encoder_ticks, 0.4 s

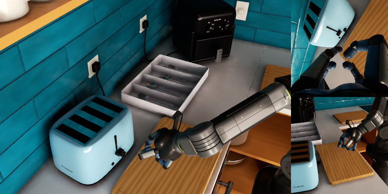R joints 22 6 70 107 120 -59 97, 495 237 193, 74 -20 -64, -58 29 -76, 7, tips 0 0 147, 23 0 109, 0 23 108, -23 0 108. Camera 199 868 929, 35 -71 -61, -90 -44 0
2298,2118,2847,3263,3411,1376,3149,7,0,0,147,23,0,109,0,23,108,-23,0,108

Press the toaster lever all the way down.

2301,2108,2851,3263,3424,1375,3143,7,0,0,147,23,0,109,0,23,108,-23,0,108
